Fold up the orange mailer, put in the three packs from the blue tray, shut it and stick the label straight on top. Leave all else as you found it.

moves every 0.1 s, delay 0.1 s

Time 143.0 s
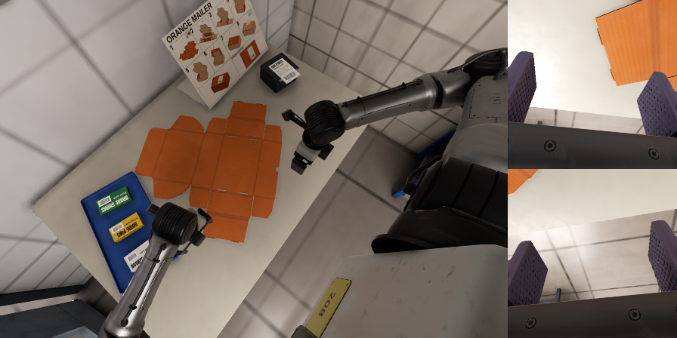C568 R540661323500600500562500579094e618593333 L459679271500600500562500578094e430638194 E448568

hold
B499500495
B498500484
B496500468
B494500454
B492500442
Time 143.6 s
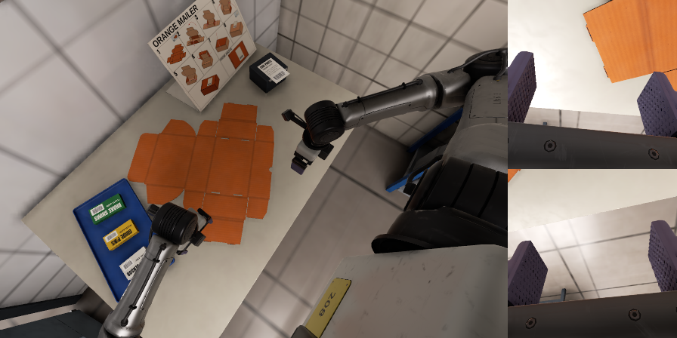C568 R540661323500600500562500579094e616593334 L458679271500600500562500578094e430638192 E448568

B491499435
B490498431
B491498432
B492498436
B493498444
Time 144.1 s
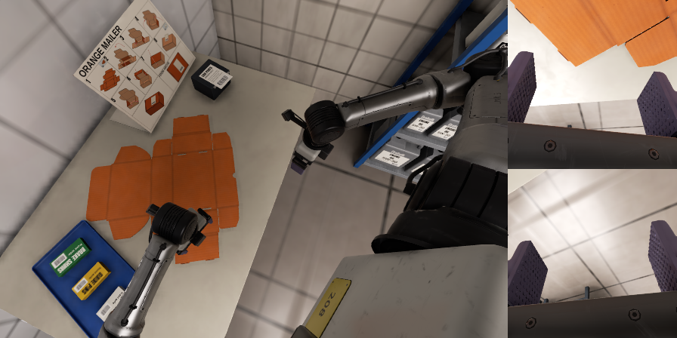C568 R540661323500600500562500579094e615593335 L459679271500600500562500578094e430638192 E448568

B494498456
B496499471
B498499487
hold
hold
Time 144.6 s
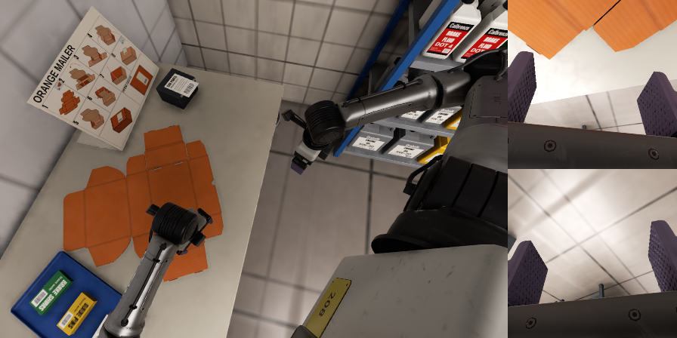C568 R540661323500600500562500579094e618593333 L459679271500600500562500578094e430638194 E448568

hold
hold
hold
hold
hold
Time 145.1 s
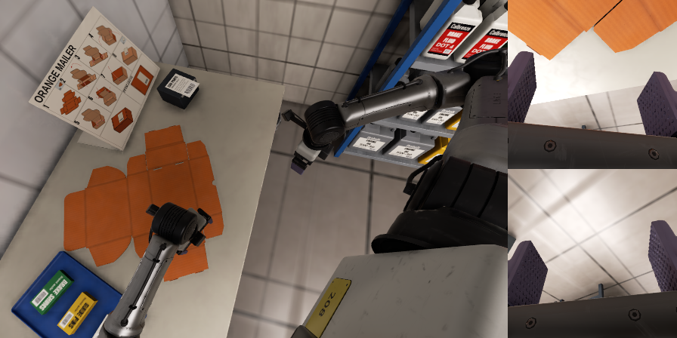C568 R540661323500600500562500579094e618593333 L459679271500600500562500578094e430638194 E448568

hold
Re500499503 L500499500e499504501
R500499500e499499504 Le498507502
Re499498505 Le497508502
Re499497505 Le497507502
Re498497505 Le498509502
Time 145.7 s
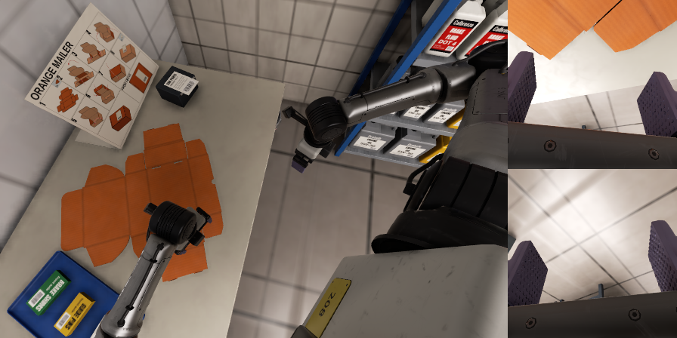C568 R540657323500600500562500579094e618589334 L459675271500600500562500578094e429636195 E448568

Re498495506 Le498510502
Re497493507 Le497510503
Re496490508 Le497509503
Re493486509 Le498509503
Re489477512 Le498508503
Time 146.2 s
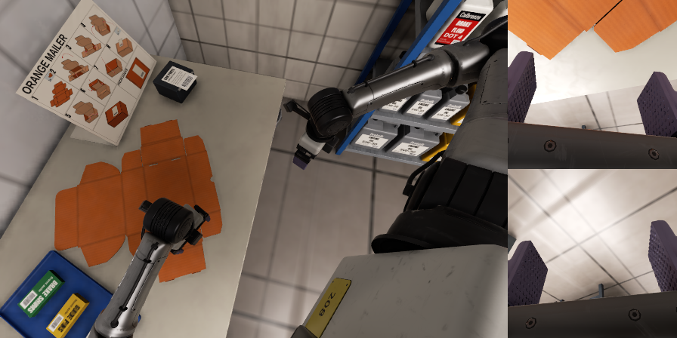C568 R540650323500600500562500579094e616579338 L459668271500600500562500578094e428635196 E448568

Re485471513 L500501500e498507502
R500500500e487476509 Le499506502
R500501500e492486505
Re495494502
hold
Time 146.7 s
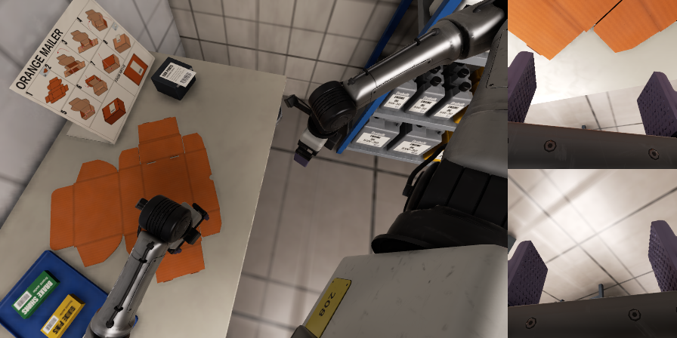C568 R540646323500600500562500579094e610564343 L459664271500600500562500578094e427634197 E448568

hold
hold
E508500
E531498
E564497
E597495
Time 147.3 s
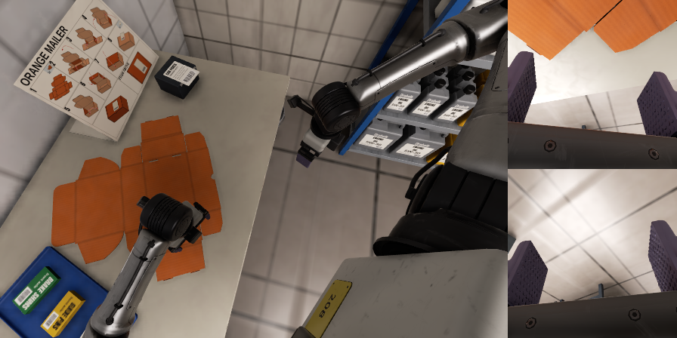C568 R543646321500600500565500576094e614563339 L460664272500600500565500576094e426634200 E450568

E619494
E624494
E613495
E585496
E550497
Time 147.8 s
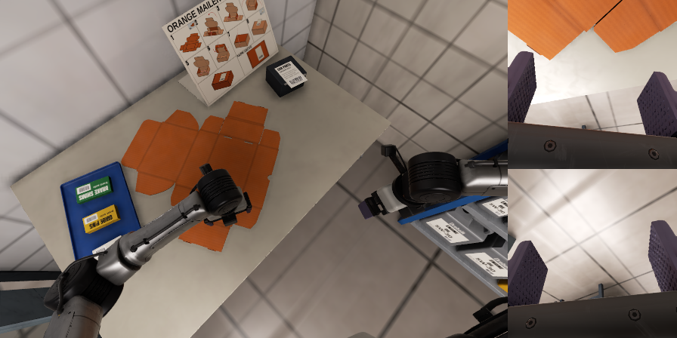C567 R583647283500600500596500528094e652564259 L487664288500600500596500527094e418635247 E484567

hold
hold
hold
hold
hold
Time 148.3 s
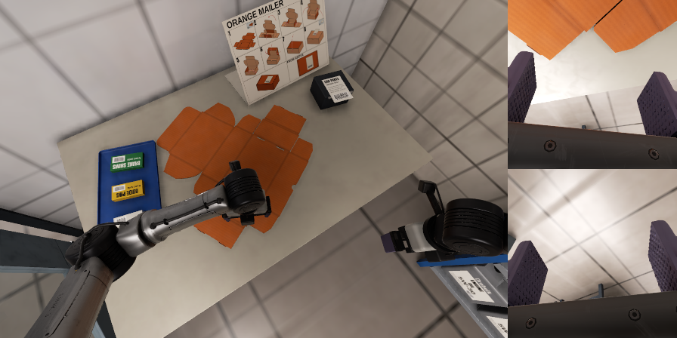C566 R591647268500600500599500511094e654564232 L496664290500600500599500510094e422635261 E494566

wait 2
Re501507495
Re501512491
Re501512493
Re501509495
hold
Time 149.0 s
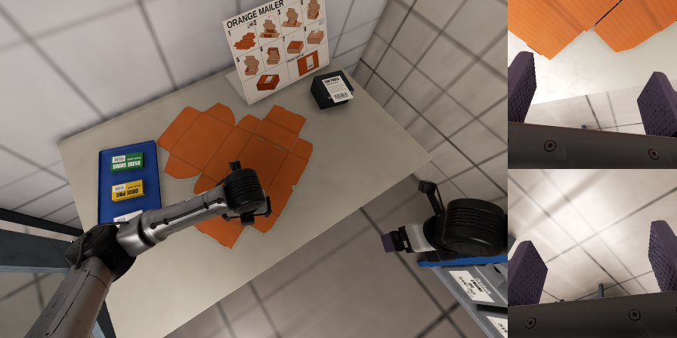C566 R591647268500600500599500511094e654568229 L496664290500600500599500510094e422635261 E494566

Re501505497 Le500499500
hold
R497502506500494500460e499520497 L499502505500496500500
R490508521500481500460e495557500 L497508519500487500500e498495509
R483513535500468500460e486581508 L494513532500479500500e500491510
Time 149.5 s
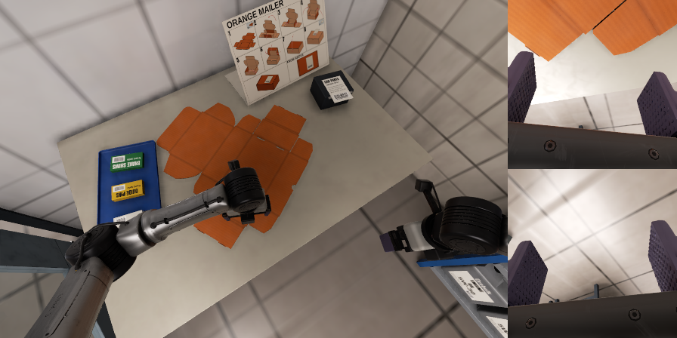C566 R590647270500600500598500518094e655572228 L496665291500600500599500515094e422634261 E494566

R477517546500459500500e475581520 L490516545500472500500e507495505
R476520548500456500460 L490521550500468500500e514501503
R476520549501454500460 L492522550500466500500e518501505
R477520550501453499460 L492522550501466500500e521499507
R476519551501454499460 L492526547501468500500
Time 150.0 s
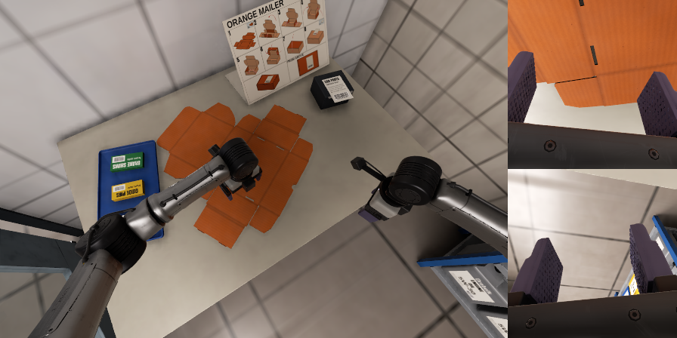C566 R578657294500600500556501583058e642610239 L492676316500600499575501566094e427632265 E494566

R476520551501454500460 L493530540501472500500
R477520550500453500460 L496533526501484500500
R477520549500453500464 L498532513501495500500
R476521549501454500500 L499527505
R475524545501455500500 L500519501
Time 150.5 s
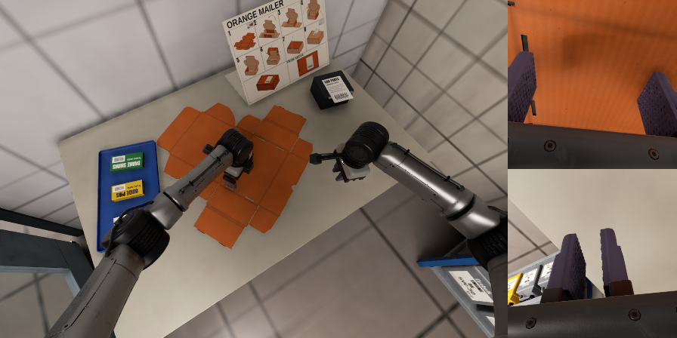C566 R565668322500600499472501596013e623620261 L489692331500600499550501587094e439632268 E494566

R473533532501460500500 L500510500
R472542515501466501500
R475545494501474501500
R482541482501482500500
R490534485500490500500
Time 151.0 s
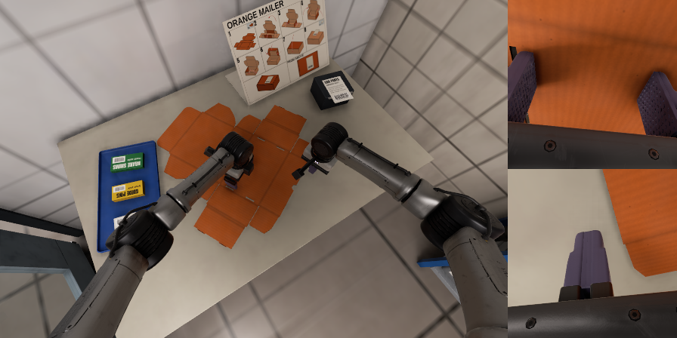C566 R550687331500600500420500560000e606625273 L489695332500600500550500587094e441633267 E494566

R495525493500496500500
R498513498
hold
R501502499
hold
R500502499 L499505498
R498502501 L499508498
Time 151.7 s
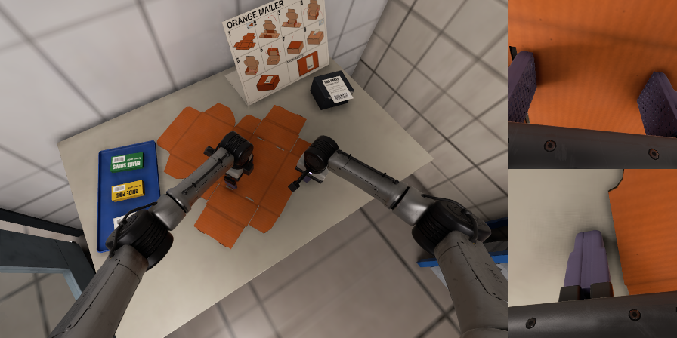C566 R548696328500600500416500555000e602629271 L489695332500600500550500587094e441633267 E494566

R495501502 L499510498
R492501504
R493500504499500501500
R496499502493500505500
R498498501487500509500
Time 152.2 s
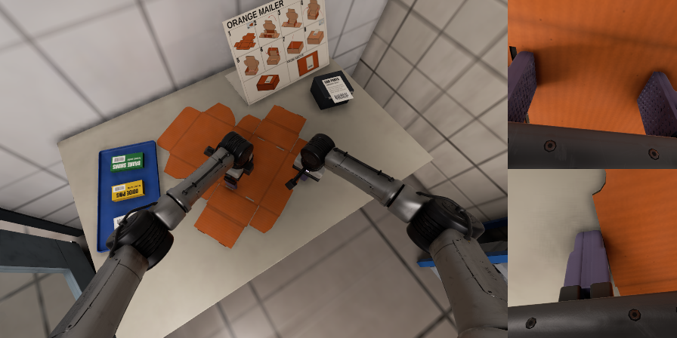C566 R546695330499600498416500555000e600629272 L489695332500600500550500587094e441633267 E494566

R499497500484501511500
R498497500486499512500
R498497501496492514500
R498497501507488517500
R497494501514492522500
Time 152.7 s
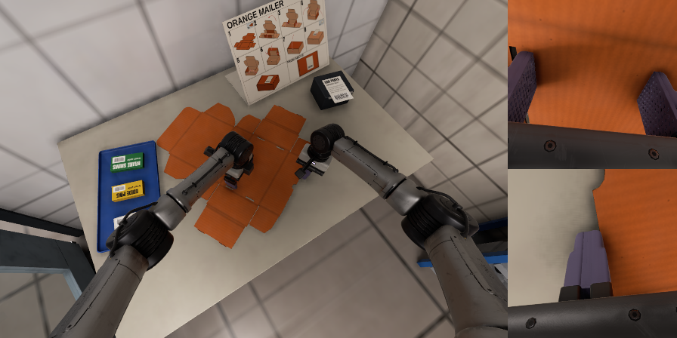C566 R545694330478595479413491548000e597628274 L489695332500600500550500587094e441633267 E494566

R494491502515497525500
R491487503512500520500
R488483505507500512500
R485480506501500503500
R482481506496499494500
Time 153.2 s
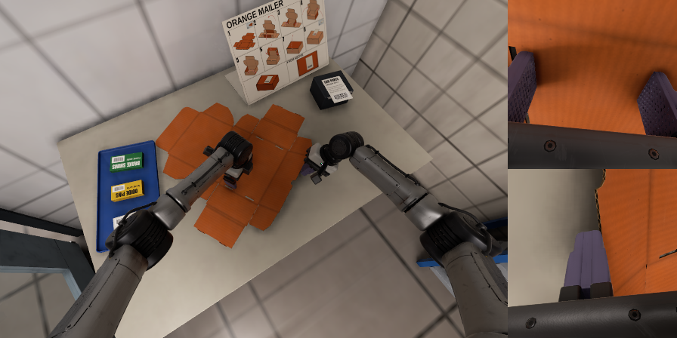C566 R543688332451587496419456540000e607631265 L489695332500600500549500587094e441632267 E494566

R479482507491499486500
R476484509488499481500
R472488511487499478500
R472493512487500479500
R474500512492500487500
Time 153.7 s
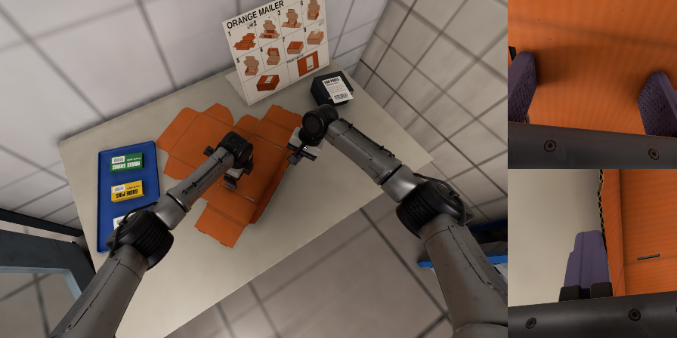C566 R533679338480596479411491544000e594624280 L489695332500600500549500587094e441633267 E494566

R476509511
R481517509
R485521507
R489522504
R490519504
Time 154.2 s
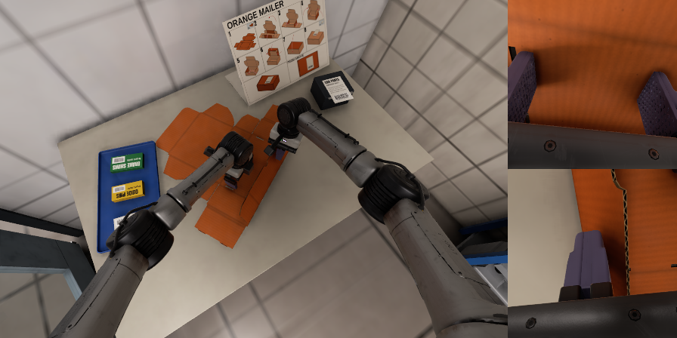C566 R523684344486596474410499545000e573621288 L489695332500600500549500587094e442633267 E494566

R492521503
R495522501500500499500
R498519499
hold
R500516498
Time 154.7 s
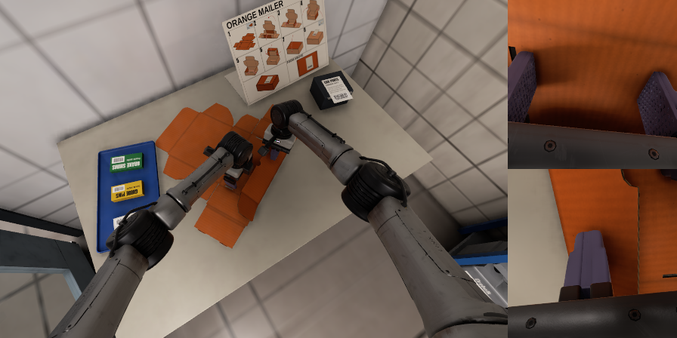C566 R519688346487596474410500544000e564620289 L489695332500600500549500587094e441632267 E494566

hold
hold
hold
hold
R502510497
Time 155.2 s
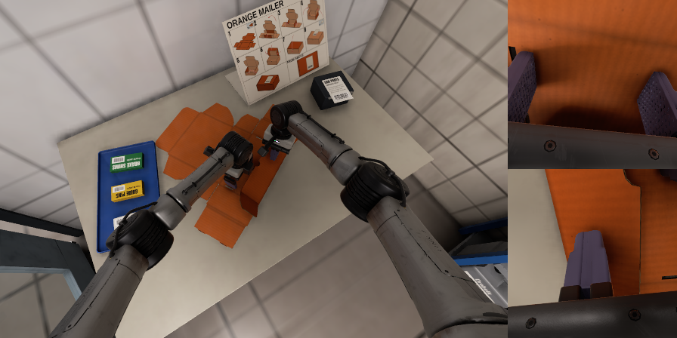C566 R519689346487596474410500544000e563620289 L489695332500600500549500587094e441632267 E494566

R505496495
R511481492
R522473486
R531473481 L500506496
R535484479 L500489496
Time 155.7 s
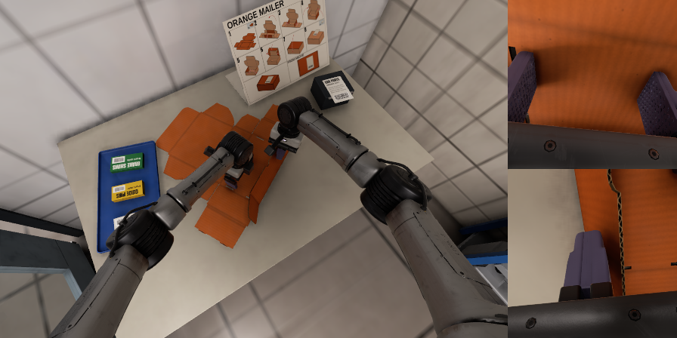C566 R525680342487596475410499544000e574621288 L489695332500600500549500587094e442633267 E494566

R532495483499504499500e538500488 L501470496500503500500
R525504496500520496500 L505458497500512500500
R520507511502536493500 L512459497500523500460
R518509517502542492500 L518469494500535500460
R516510516502543492500 L522479490500545500460
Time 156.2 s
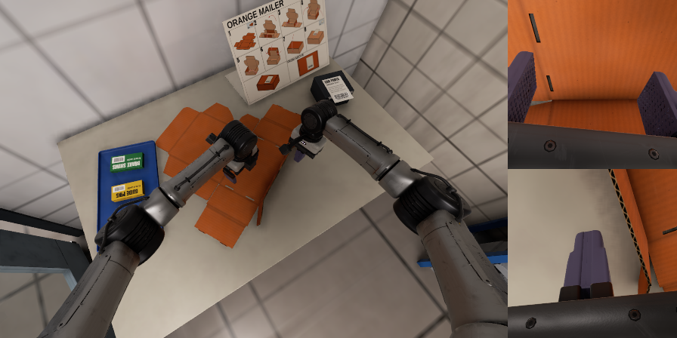C566 R540680340486597481432504574000e592622282 L492678330500600501569500572093e437630269 E494566

R514510517502543492500 L525486488499549500461
R514509519503543491500 L528490488499550500500
R512509520503542491500 L533496486500550500500
R511509521503542492500 L536501484500548500500e518490508
R511509520502542492500 L533504485500542500500
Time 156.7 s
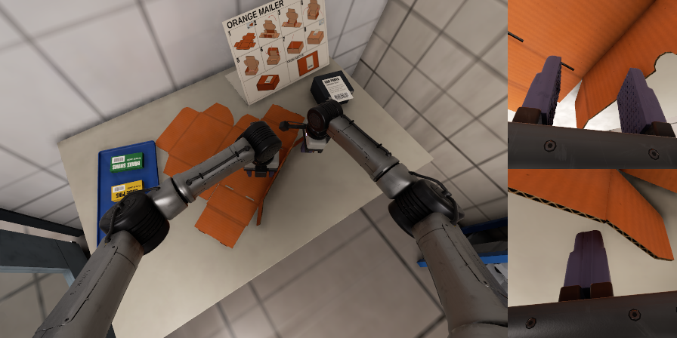C566 R547685350492600495508505600000e590624281 L508672323500600500599500488050e441624274 E494566

R509508519502538492500 L526504489500533500500
R505505511502523495500 L514503494500518500500
hold
hold
hold
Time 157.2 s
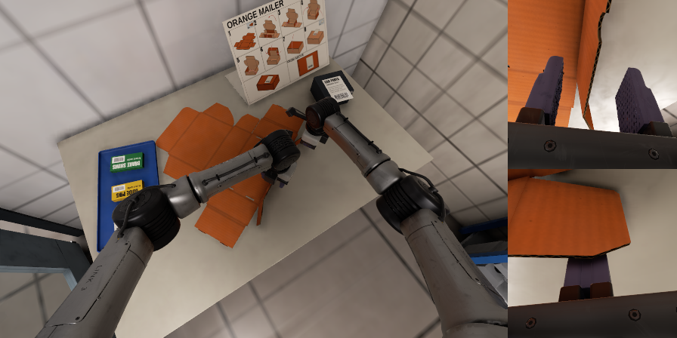C566 R550687356500600500550500587000e584624283 L517673319500600500587500450050e448622276 E494566

L500500501500500500500
R500499500
Re503502502 Le499503502
Re505506502 Le498506503
R500500500e505510501 L500499500e497509504
Re506512501 Le497510504
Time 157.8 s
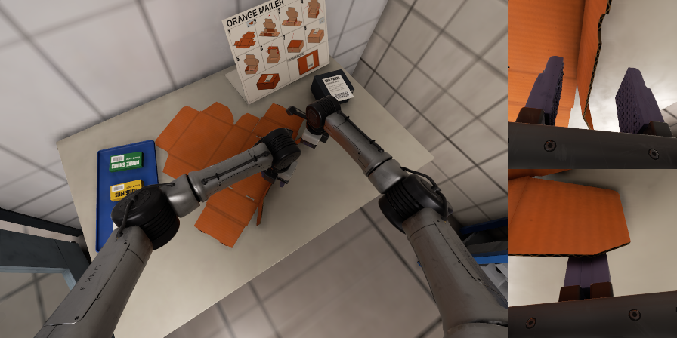C566 R550685356500600500550500587000e585623284 L517671319500600500587500450050e447621277 E494566

Re506513502 Le497511504
Re506514502 L500500500e497512504
Re506514502 Le498513504
Re506514502 Le498513504
Re505514503 Le498512505
